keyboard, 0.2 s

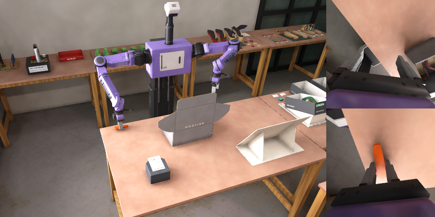R -302 1233 1589, 0 100 0, 34 0 -94, 29. L 413 1042 1808, 1 100 0, -39 0 -92, 94. Base. Camera 1255, 1 56 83, 100 -1 0

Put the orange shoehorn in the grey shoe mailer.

R> d15 r36 s4 q1 x10 L> a16 r5 s42 k2 e9 l3
